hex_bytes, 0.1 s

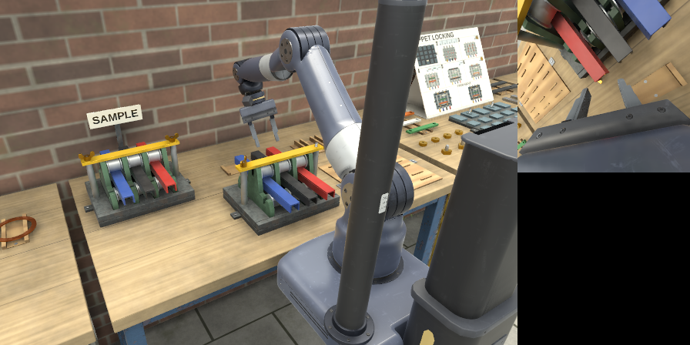R 26 526 1128, 29 91 -30, -96 26 -13, 53. Base. Camera 633, 0 50 87, 100 0 0

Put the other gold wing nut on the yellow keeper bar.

7BD7E585E83682D72E851800800800
